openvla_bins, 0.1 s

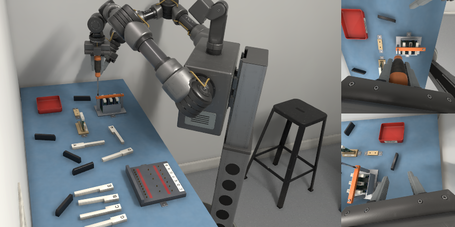R -371 -223 1801, -53 84 8, -60 -45 66, 48. L -333 -209 1611, -9 86 50, 98 -1 19, 29. Base. Camera 892, 9 -86 -50

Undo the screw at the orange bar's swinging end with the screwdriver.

128 128 128 128 128 128 112 128 128 128 132 90 105 0 128 128 128
